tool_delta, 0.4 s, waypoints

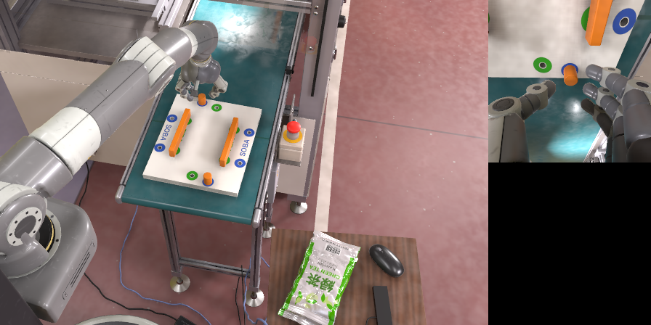R -119 1246 1218, -3 97 25, -97 -8 21, 41, tips 0 -33 176, 30 31 178, 0 31 178, -30 31 178. Base. Camera 1326, 1 80 60, 100 -1 0

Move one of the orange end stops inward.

R507497527500500500479t500514498i500489499m500489499r500489499 B500500500
